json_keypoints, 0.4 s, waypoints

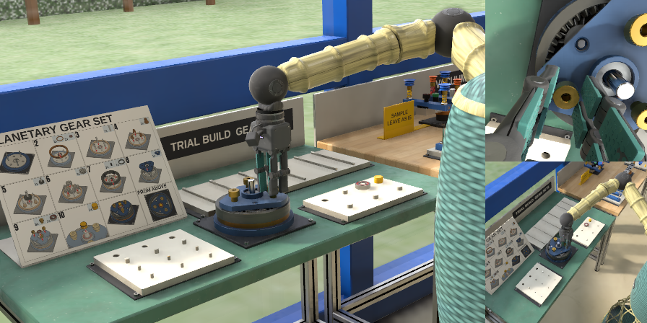R 680 -176 105, 0 0 -100, 96 -26 0, 27. Camera -224 1076 615, 59 -75 -28, -79 -61 -6
{"arm": {"points": [679.6, -176.5, 225.4, 657.3, -169.8, 105.4, 703.0, -182.2, 105.5]}}

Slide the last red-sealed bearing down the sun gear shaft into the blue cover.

{"arm": {"points": [679.3, -176.8, 230.9, 654.6, -169.6, 110.7, 705.6, -183.3, 111.0]}}
